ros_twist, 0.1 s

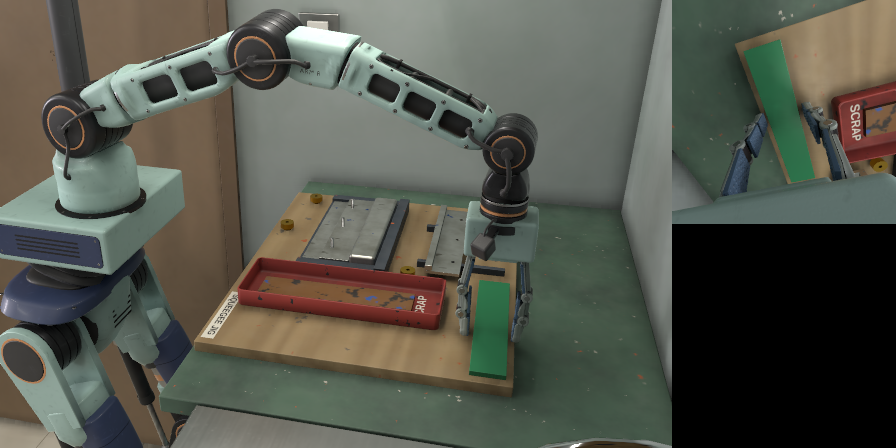R 698 -59 41, 0 1 -100, -100 -3 0, 61. Base. Camera 715 -982 644, -24 86 -44, 96 26 0

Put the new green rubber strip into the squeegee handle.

twist: {linear: {x: -0.001, y: 0.000, z: 0.004}, angular: {x: 0.00, y: 0.00, z: 0.00}}
gripper: {position: 0.038}
cmd_vel: {linear: {x: 0.000, y: 0.000}, angular: {z: 0.00}}
